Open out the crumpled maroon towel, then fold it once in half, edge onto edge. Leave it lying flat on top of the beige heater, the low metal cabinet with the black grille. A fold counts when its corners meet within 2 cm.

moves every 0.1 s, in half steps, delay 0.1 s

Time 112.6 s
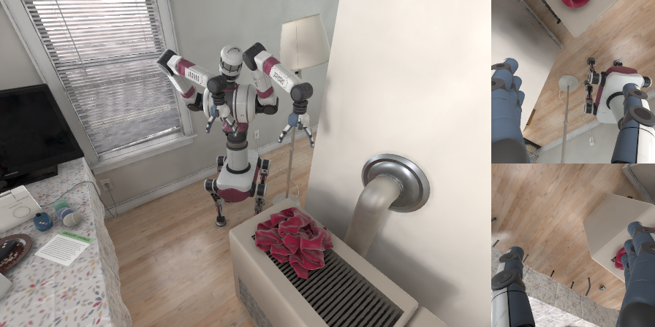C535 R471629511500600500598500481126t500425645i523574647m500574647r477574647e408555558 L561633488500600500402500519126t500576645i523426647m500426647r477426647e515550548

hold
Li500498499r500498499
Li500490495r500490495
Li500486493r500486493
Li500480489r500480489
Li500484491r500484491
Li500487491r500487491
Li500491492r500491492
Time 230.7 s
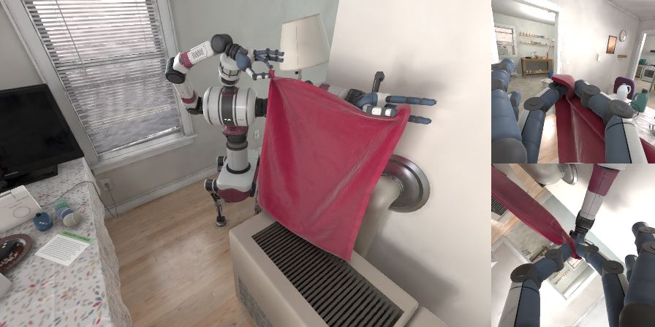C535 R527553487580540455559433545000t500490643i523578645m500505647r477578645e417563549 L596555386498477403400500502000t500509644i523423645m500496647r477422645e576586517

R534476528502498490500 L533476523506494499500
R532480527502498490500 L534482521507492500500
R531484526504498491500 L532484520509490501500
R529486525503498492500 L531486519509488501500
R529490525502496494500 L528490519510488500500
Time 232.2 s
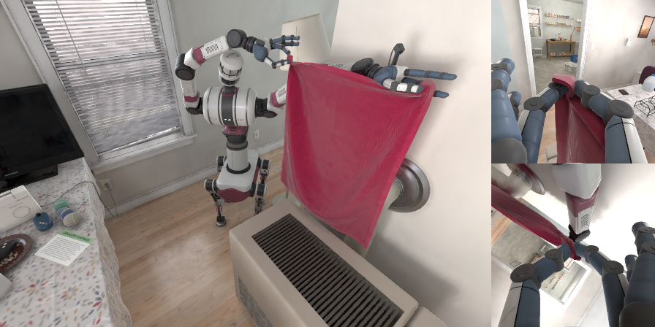C535 R546545501587529461545422543000t500490644i523578645m500506648r477578645e428560553 L616546399517495402402500483000t500509644i523423645m500496647r477422645e571574524

hold
hold
hold
hold
hold
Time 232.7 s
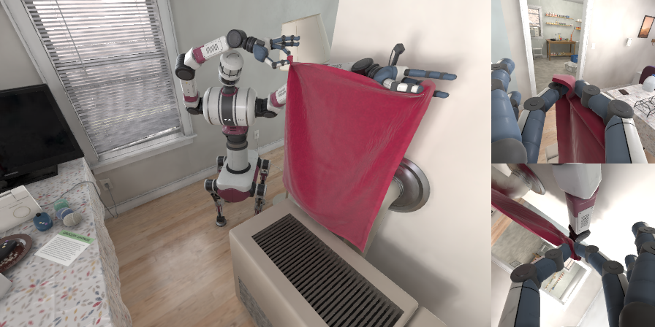C535 R546545501587529461545422543000t500490643i523578645m500505647r477578645e428560553 L616546399517495402402500482000t500509644i523423645m500496647r477422645e571574524

hold
hold
hold
hold
hold
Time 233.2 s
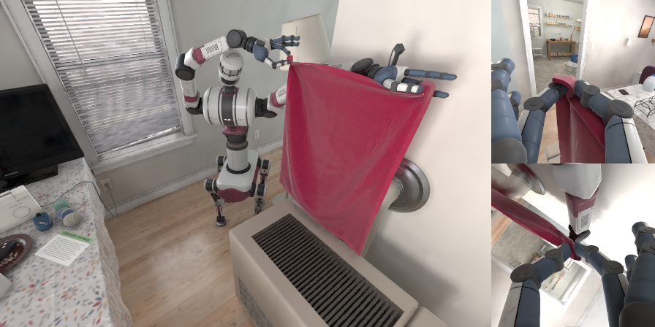C535 R546545501587529461545422543000t500490644i523578645m500505647r477578645e428560553 L616546399518495402402500482000t500509644i523423645m500496647r477422645e571574524

hold
hold
hold
hold
hold
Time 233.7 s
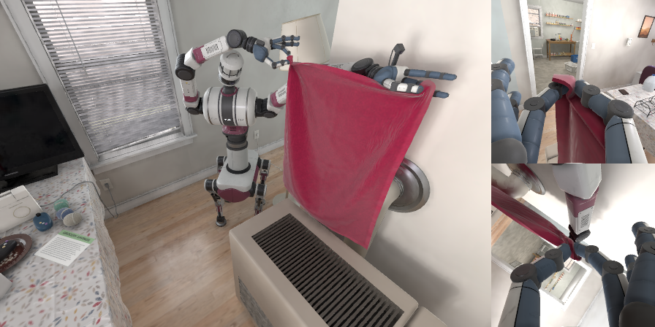C535 R546545501587529461545422543000t500490644i523578645m500505647r477578645e428560553 L616546399518495402402500482000t500509644i523423645m500496647r477422645e571574524

hold
hold
hold
hold
hold
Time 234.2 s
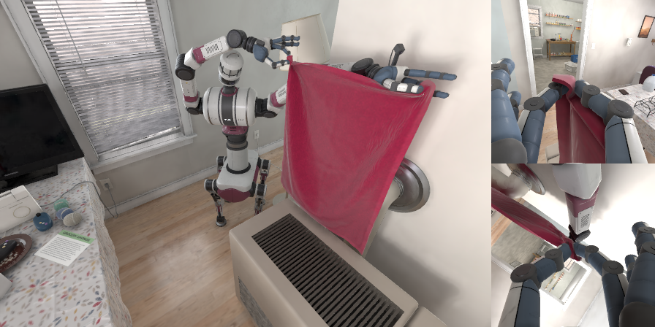C535 R546545501587529461545422543000t500490643i523578645m500505647r477578645e428560553 L616546399518495402402500482000t500509644i523423645m500496647r477422645e571574524

hold
hold
hold
hold
R497504500 L497506498503500500500
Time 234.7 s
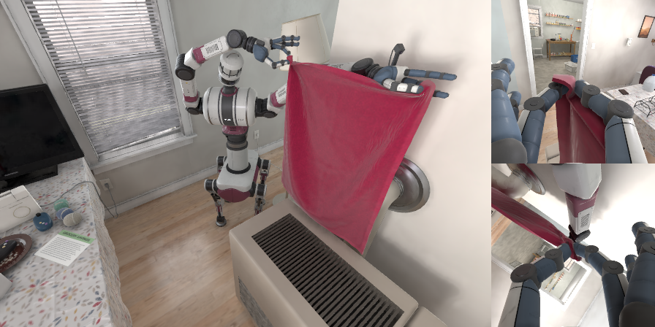C535 R546545501587529461545422543000t500490643i523578645m500505647r477578645e428560553 L616546399517495402402500482000t500509644i523423645m500496647r477422645e571574524

R496510499 L495510497504500501500
R494516498 L493516493506500502500
R491518499499500502500 L493522493507500500500
R490520498 L491522491507502500500
R488520496499502502500 L490522493507502500500
